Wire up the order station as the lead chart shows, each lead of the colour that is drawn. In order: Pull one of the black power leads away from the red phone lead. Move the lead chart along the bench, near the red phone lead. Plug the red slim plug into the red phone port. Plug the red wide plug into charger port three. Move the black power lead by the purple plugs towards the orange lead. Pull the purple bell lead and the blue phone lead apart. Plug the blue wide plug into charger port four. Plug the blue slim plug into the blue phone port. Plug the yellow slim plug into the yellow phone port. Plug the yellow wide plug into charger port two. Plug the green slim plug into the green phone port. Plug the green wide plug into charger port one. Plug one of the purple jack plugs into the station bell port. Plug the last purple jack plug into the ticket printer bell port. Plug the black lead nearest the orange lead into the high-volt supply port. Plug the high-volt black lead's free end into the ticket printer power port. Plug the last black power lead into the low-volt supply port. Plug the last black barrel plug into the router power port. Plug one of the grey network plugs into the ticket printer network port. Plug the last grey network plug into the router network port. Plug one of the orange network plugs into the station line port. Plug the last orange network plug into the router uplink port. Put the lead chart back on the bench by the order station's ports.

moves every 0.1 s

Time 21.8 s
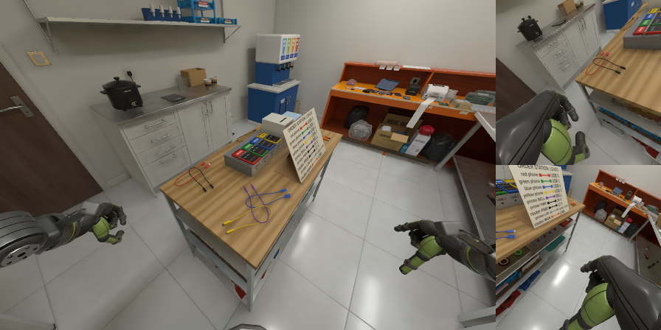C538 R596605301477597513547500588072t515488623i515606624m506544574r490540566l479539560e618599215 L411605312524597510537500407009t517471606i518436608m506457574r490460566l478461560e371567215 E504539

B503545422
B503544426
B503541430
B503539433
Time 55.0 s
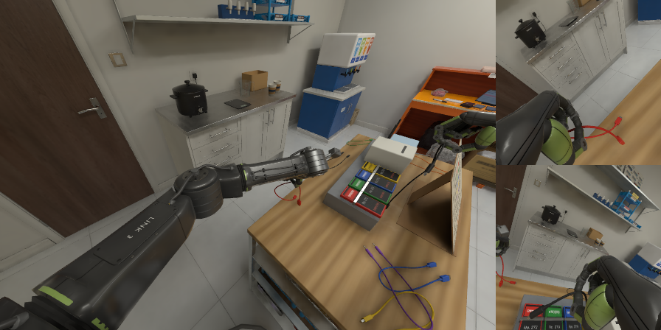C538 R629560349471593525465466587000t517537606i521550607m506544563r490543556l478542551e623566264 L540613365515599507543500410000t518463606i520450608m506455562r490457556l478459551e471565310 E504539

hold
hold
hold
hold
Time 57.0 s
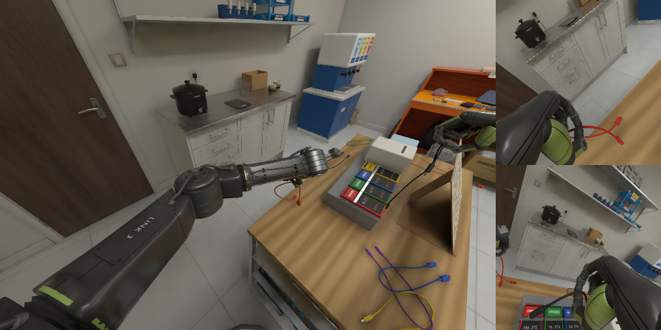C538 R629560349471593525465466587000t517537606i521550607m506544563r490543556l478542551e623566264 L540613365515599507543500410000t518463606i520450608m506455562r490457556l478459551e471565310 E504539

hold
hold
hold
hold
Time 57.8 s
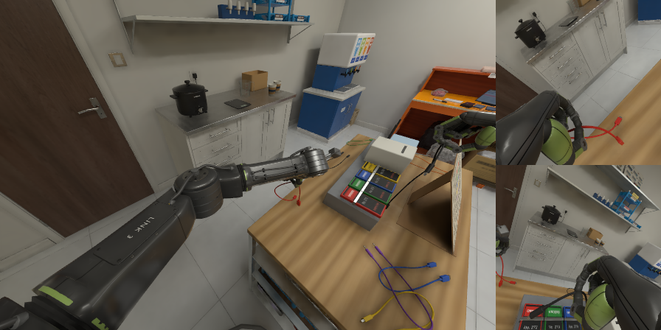C538 R629560349471593525465466587000t517537606i521550607m506544563r490543556l478542551e623566264 L540613365515599507543500410000t518463606i520450608m506455562r490457556l478459551e471565310 E504539

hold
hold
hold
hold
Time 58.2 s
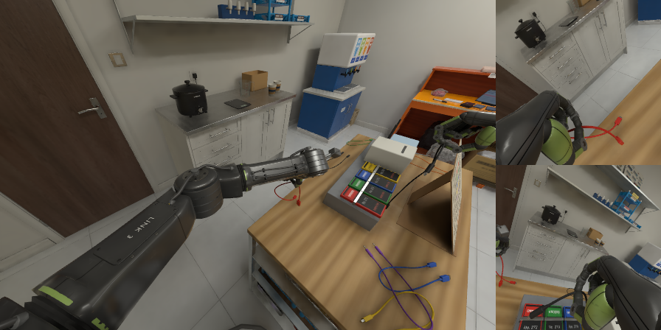C538 R629560349471593525465466587000t517537606i521550607m506544563r490543556l478542551e623566264 L540613365515599507543500410000t518463606i520450608m506455562r490457556l478459551e471565310 E504539

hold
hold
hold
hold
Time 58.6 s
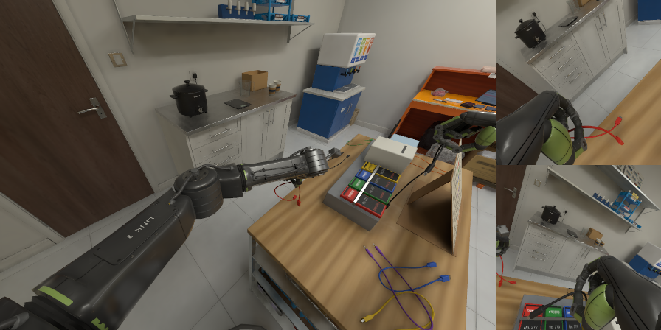C538 R629560349471593525465466587000t517537606i521550607m506544563r490543556l478542551e623566264 L540613365515599507543500410000t518463606i520450608m506455562r490457556l478459551e471565310 E504539

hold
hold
R493507494499500500500 L497504497500499500500
R487516490498499499500 L496508494500498500500
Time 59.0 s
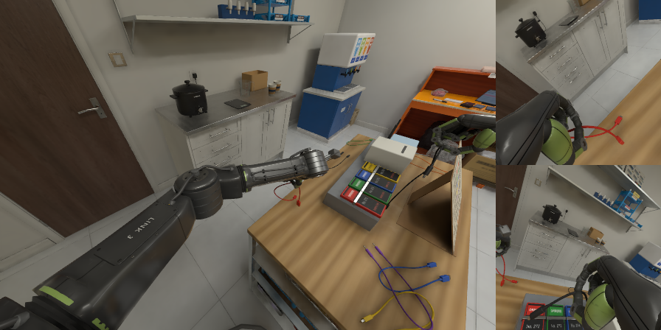C538 R628562347472593524464467587000t517537606i521550607m506544563r490543556l478542551e624567262 L540614364515599507544500410000t518463606i520450608m506455562r490457556l478459551e471565310 E504539

R483523488497498499500 L496510493500498500500
R481528486497498499500 L496510493500497500500
R480530485497499498500t501508496i500492495 L496511493500497500500
R479530484496499498500t501510495i500491494 L496511493501497500500
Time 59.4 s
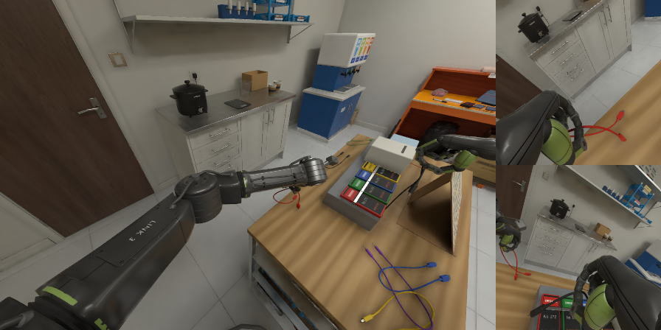C538 R620575342474595519462472588000t518537606i521550607m506544563r490543556l478542551e626574253 L539619362515599508547500412000t518463606i520450608m506455562r490457556l478459551e470569309 E504539

R479530484496498499500t501511494i501490493 L495512493500497500500
R479530485496498499500t502513493i502488492e502509478 L495512493500497500500
R479530485496498498500t502514492i502487491 L496511493500497500500
R479530485497498498500t502513493i503488492m500501499 L496511493500497500500
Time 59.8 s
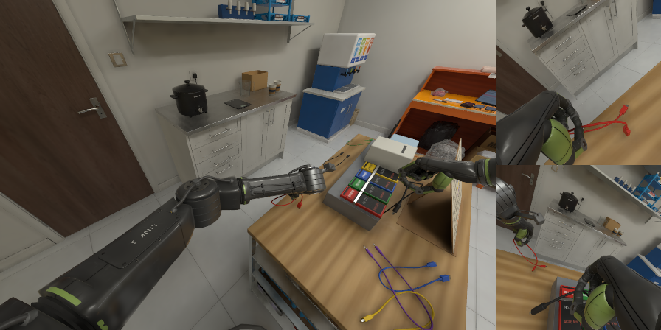C538 R611589335476596512458478588000t518539606i520548606m506544563r490543556l478542551e627578243 L538625359515599509551500414000t518463606i520450608m506455562r490457556l478459551e469572309 E504539

R480530485497498499500t501511495i502491494r500501499 L496511493500498500500
R479531485496498499500t501510495 L496511493500497500500
R479531485496498498500t500507497i501494496 L496511493500497500500e502504498
R479530485496498498500t501507497 L496511493500497500500e502503498
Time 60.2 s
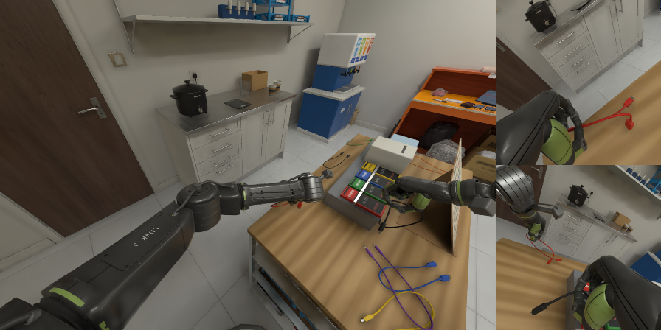C538 R603603329478597507455484588000t517539606i520549607m506545562r490544556l478542551e626583235 L536630357514599509555500416000t518463606i520450608m506455562r490457556l478459551e469575308 E504539

R479530485496498498500 L496511494500497500500
R479530486497498498500 L496511493500497500500
R479530486497498498500 L496511493
R479530485496498498500 L495511493500498500500
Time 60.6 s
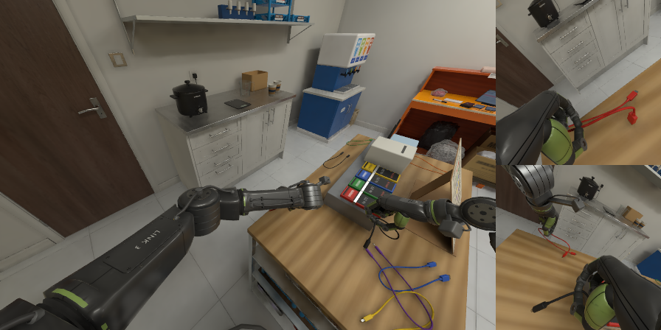C538 R594617323481598501452490587000t518539606i521549607m506545562r490544556l478542551e624588230 L535635355514599510558500418000t518463606i520450608m506455562r490457556l478459551e469578308 E504539

R479530485496498498500 L496511493500497500500
R479531486497498499500 L496512493500497500500
R479531486497498499500 L496512493500497500500
R479530485497498498500 L496511494500497500500
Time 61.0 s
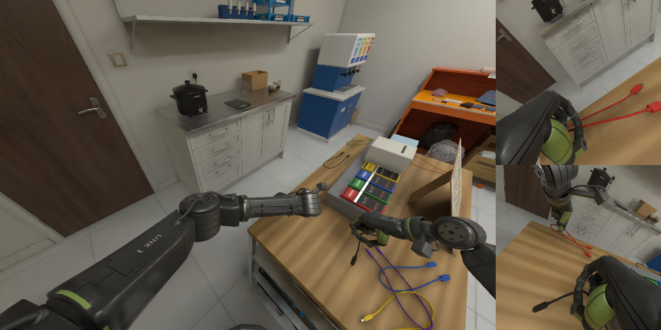C538 R585631317483598495449495586000t518539606i521549607m506545562r490544556l478542551e621593226 L534641352513599510562500421000t518463606i520450608m506455562r490457556l478459551e469581306 E504539

R480529485496498498500 L496511493500497500500
R481527487497498498500 L496511493501497500500
R484522490498499499500 L496511493501497500500
R488516492499500499500 L496511494500497500500
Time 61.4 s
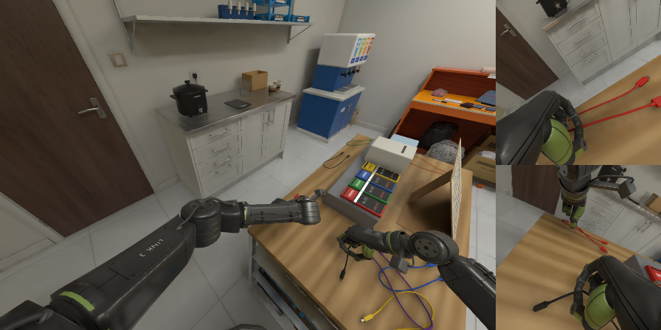C538 R578642312485598491447500585000t518539606i521549607m506545562r490544556l478542551e618597224 L533646350513599511565500424000t518463606i520450608m506455562r490457556l478459551e470585305 E504539

R491513493 L496510494
R491512493 L496509494500499500500
R491511493 L496508495
R492511494 L497507495500499499500
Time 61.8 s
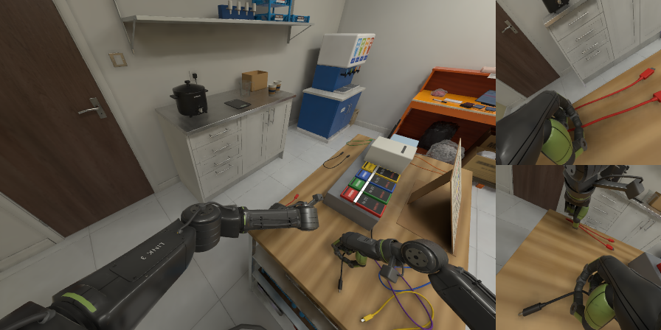C538 R575648309485598491447500585000t518539606i521549607m506545562r490544556l478542551e616600222 L531651348512599511567500425000t518463606i520450608m506455562r490457556l478459551e469588303 E504539

R492511493 L497507495
R491511493 L497507496e500509495
R491511494 L497506496e501509495
R491511494 L497506496
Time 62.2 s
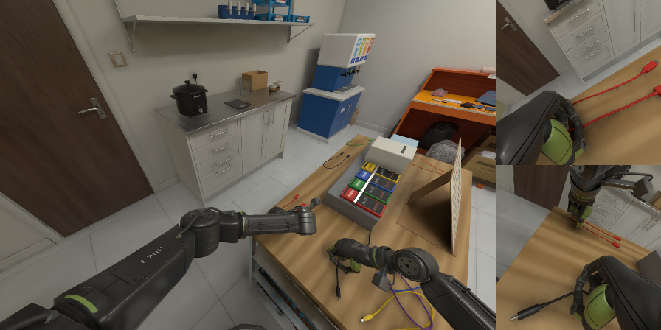C538 R572653307485598491447500585000t518539606i521549607m506545562r490544556l478542551e614602220 L531654346513599511567500426000t518463606i520450608m506455562r490457556l478459551e468591302 E504539

R492511494 L498505496
R493509494 L498505496
R496505496t501503498i500498497m500499503r500499502l500499501 Lt500496498i500502497m500501503r500501502l500500501
Rt500496500i498507500m500499506r500498505l500499503 L498500499t500503500i499493499m500502507r500501503l500501503
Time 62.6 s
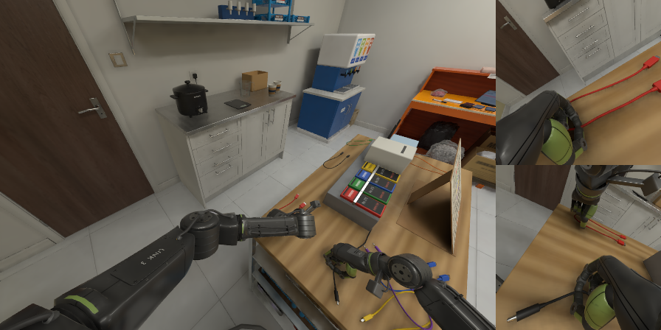C538 R570657305485598491447500585000t517539606i521550607m506545564r490543557l478541552e613604218 L530656345513598512567500426000t518462606i519449607m506456564r490458557l478459552e468592301 E504539

Rt500491501i498514501m500499509r500496507l501497506 Lt500507501i498487500m500500507r500502508l501502507
Rt500490502i497515501m500500506r500498507l501498507 Lt500509502i498487501m500500505r500501505l501501504
Rt501491502m500500506 Lt500509502
R499499499t500494501i499503500r500501503 Lt500507501m500500502r500500502l500500502
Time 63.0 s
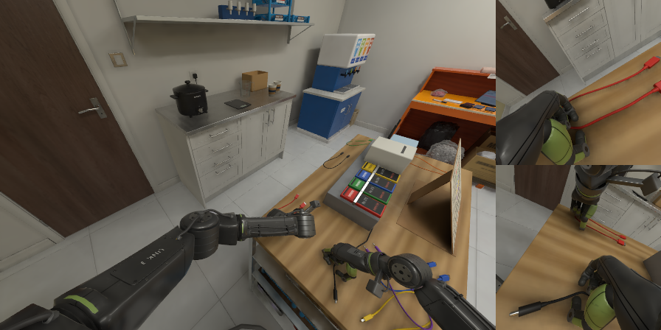C538 R570657305485598491447500585010t518529607i518565608m506544573r490540565l479539559e613604218 L530656345513598512567500426009t518470606i518436608m506456570r490459563l479460556e468592301 E504539

Rt500496500m500500502r500500502 Li500498500m500500504l500500502
R499498499m500500501 L499499499r500500502
R499493499 L499493499t499502500i500500499r500501502l500500502
R499486500t500501500 L499487499t500497499i501505499m500500499r500500501l501500500
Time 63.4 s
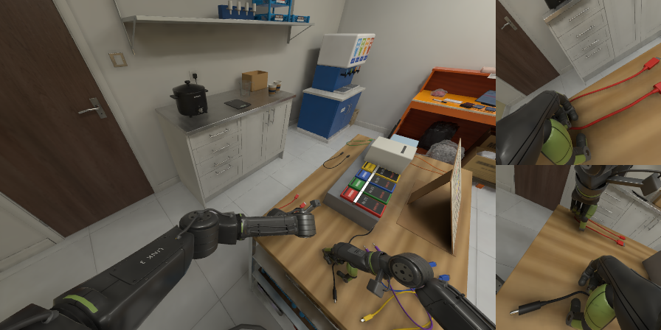C538 R570655305485598491447500585013t518526607i517565608m506544574r490540566l479539559e613603218 L530654345513598511567500426013t517474606i518435607m506456574r490460565l478460559e468592302 E504539

R499482500t500503500 L499482499t500491497i501509497m500500497r500500497l501500498
R499478499 L499478499t501487495i502511495m500500497r500500497
R499471499 L500471499t500501501i499497501m500500502r500500501l500501501
R499465499 L500465499m500500502r500500502l500500502
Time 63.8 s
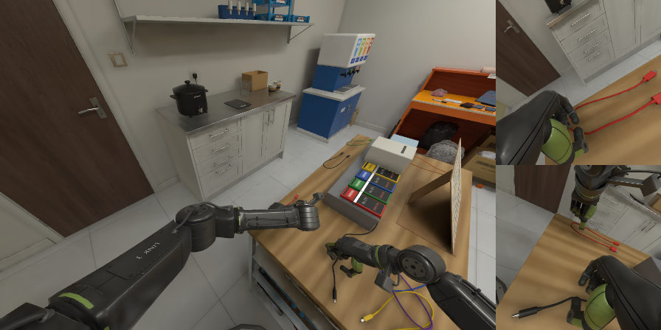C538 R570644305485599491447500585010t518529607i517565608m506544574r490540566l479539559e616600219 L530644345513598511567500426003t518466604i518440606m507456573r490460564l479461558e466589304 E504539

R499462499 L499462500m500500502r500500502l500500502e499481510
R499464499 L499464500m500500501r500500501l500500501e500479510
R499471499 L499471500e501481508
R499480500 L499480499e501484506
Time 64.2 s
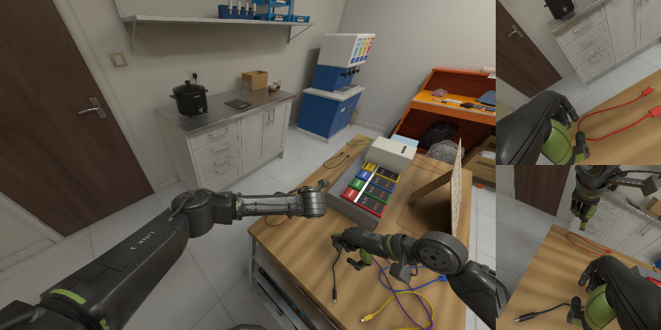C538 R570631305485599491447500585010t518529607i517565608m506544574r490540566l479539559e620594221 L530630345513598512567500426009t518471606i518436607m507456574r490460566l479461560e465581308 E504539

R499488500 L499489499e502488504
L499495499e502495501
hold
hold
hold
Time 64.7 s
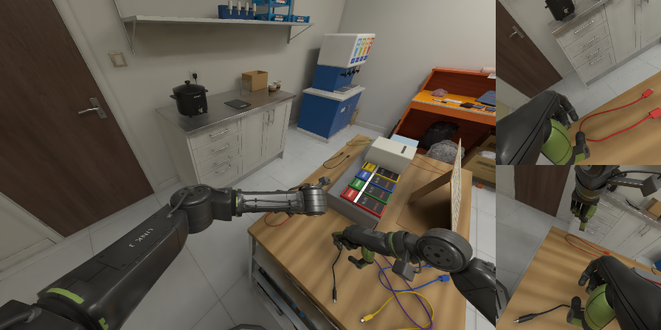C538 R570629305485598491447500585010t518529607i517565608m506544574r490540566l479539559e621593222 L530629345513598511567500426010t518471606i518436607m507456574r490460566l479461560e465578309 E504539

hold
R502496498499503500500 L489497497498500499500
R506492498499507500500 L478495494497501497500e475497508
R509489498499510500500 L466493492495501495500e460492511
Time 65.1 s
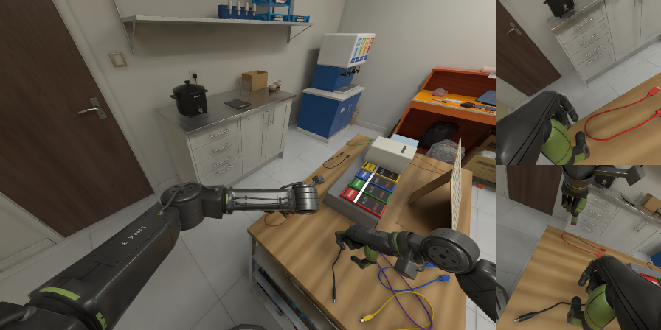C538 R572627305484598491453501588010t518529607i517565608m506544574r490540566l479539559e621592220 L524627344516598508566496425010t518471606i518436607m507456574r490460566l479461560e459578311 E504539

R510487497499511500500 L458491490493501494500e450494509
R512486497499514500500 L452490488492502493500e443492506
R514486496498515500500 L450490487493502493500e440488502
R515485496498516500500 L450489487494502493500e440490496
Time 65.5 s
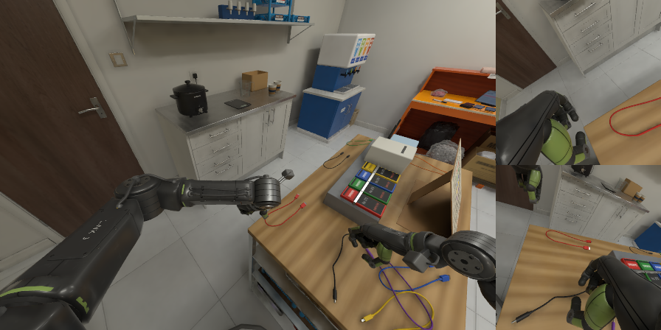C538 R578621304482598493473502596010t518529607i517565608m506544574r490540566l479539559e621592216 L505624338526597498563482425010t518471606i518436607m507456574r490460566l479461560e435574313 E504539

R515484496499518500500 L450490486495502493500e440495489
R515484496500518500500 L449490486497502494500e439497483
R514485497500518501500 L450490486498502494500e442495478
R514486497500518501500 L450490486500502495500e443494473
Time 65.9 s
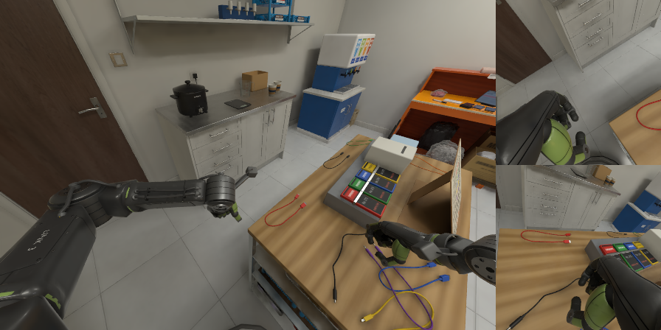C538 R585615303479598498501502600010t518529607i517565608m506544574r490540566l479539559e619593212 L484619332535593494559473424010t518471606i518436607m507456574r490460566l479461560e409572306 E504539

R513486496500518501500 L450490486501502496500e445492468
R513487496500518501500 L450490486502503496500e446492461
R512487496501517501500 L451490486503503497500e450493456
R511488497501515501500 L451490485504503499500
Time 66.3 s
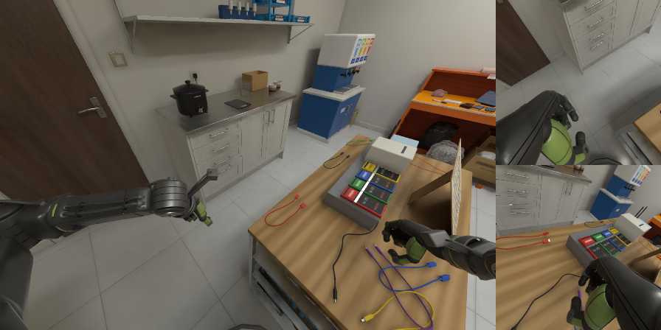C538 R591609302478597505527501596010t518529607i517565608m506544574r490540566l479539559e618595211 L463615327540592496554474420010t518471606i518436607m507456574r490460566l479461560e386568289 E504539

R509489497501514502500 L451490485505504500500
R508491497501512502500 L452490486506504501500
R507492498501510501500 L452490485506504502500
R505494498501508500500 L452489486506505503500
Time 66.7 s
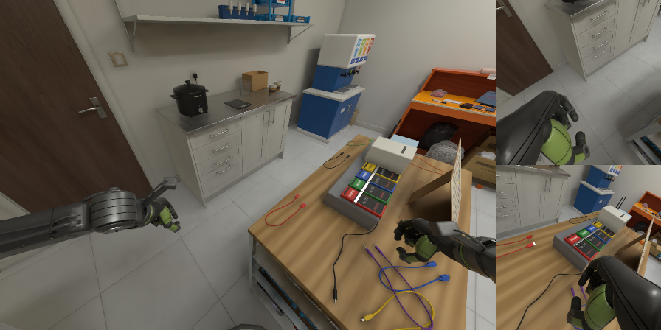C538 R594606302477597511543500590010t518529607i517565608m506544574r490540566l479539559e617597211 L442611321537593502549482415010t518471606i518436607m507456574r490460566l479461560e370561264 E504539

R504495498501506500500 L452489486505505504500
R502497499500504500500 L452490486505506505500
R501499500 L453490486506506506500
L457490487505506507500
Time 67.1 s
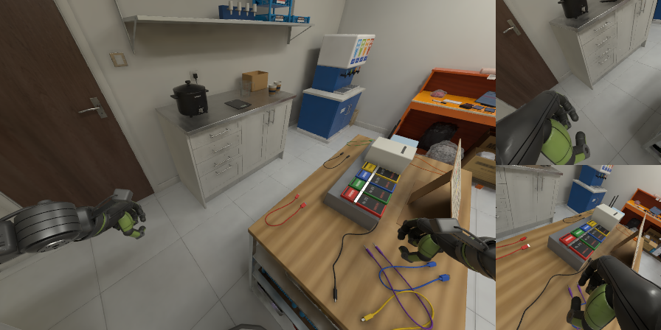C538 R595605302477597512547500588010t518529607i517565608m506544574r490540566l479539559e617597211 L421607315530595507542494410010t518471606i518436607m507456574r490460566l479461560e365550236 E504539

L463492489504506507500e505485454
L473494493503504505500
L481496495502502503500
L491498498
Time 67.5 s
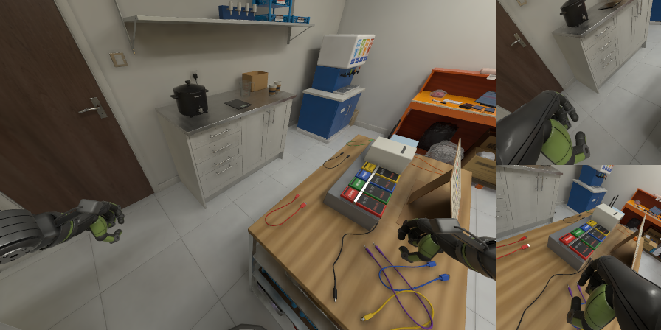C538 R595605302477597512547500588010t518529607i517565608m506544574r490540566l479539559e617597212 L410604312524597510538500407010t518471606i518436607m507456574r490460566l479461560e367544221 E504539

L497499500
hold
hold
hold
L501500500500501500500
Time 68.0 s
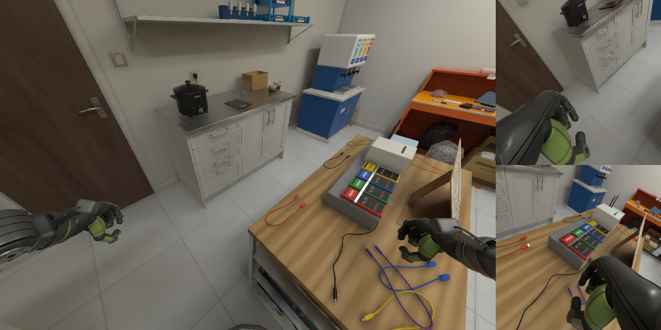C538 R595605302477597512547500588010t518529607i517565608m506544574r490540566l479539559e617597211 L410604312524597510538500407010t518471606i518436607m507456574r490460566l479461560e367544220 E504539

R501500501
L500499500500500500500
R501500501
hold
hold
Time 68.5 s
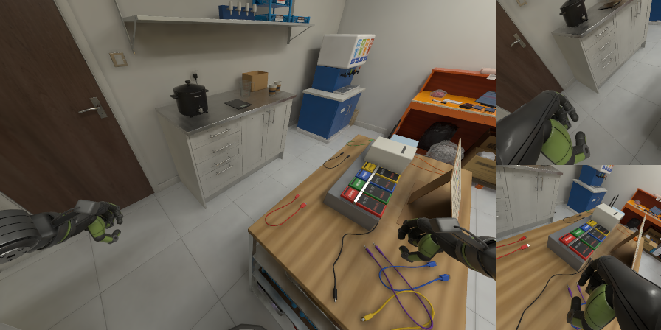C538 R595605302477597512547500588010t518529607i517565608m506544574r490540566l479539559e617597212 L410604312524597510537500407010t518471606i518436607m507456574r490460566l479461560e367544220 E504539

hold
B500500497
B500500489
B500500478
B500500466
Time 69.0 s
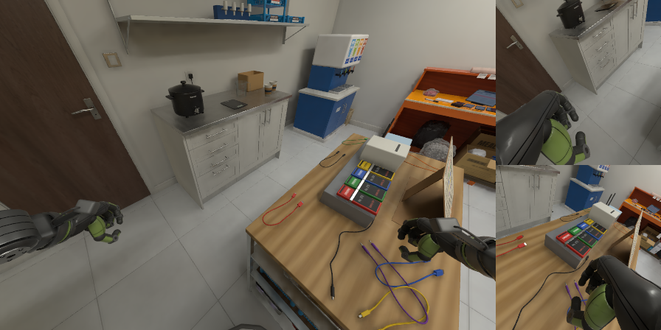C538 R595605302477597512547500588010t518529607i517565608m506544574r490540566l479539559e617597212 L410604312524597510537500407010t518471606i518436607m507456574r490460566l479461560e367544220 E504539

B500500455
B500500445
B500500437
B500500431
